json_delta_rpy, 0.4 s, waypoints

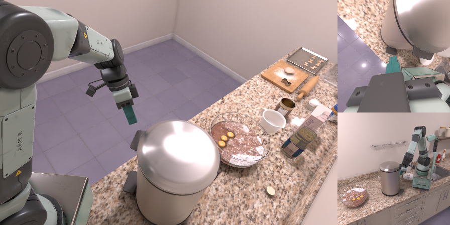R 210 290 346, 35 -25 -90, 26 -90 35, 0. Camera 281 -155 880, 7 68 -73, 99 4 13

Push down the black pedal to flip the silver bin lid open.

{"arm": {"position": {"x": -19.0, "y": -31.1, "z": -141.4}, "rotation": {"roll": -7.2, "pitch": -6.5, "yaw": 7.5}}}
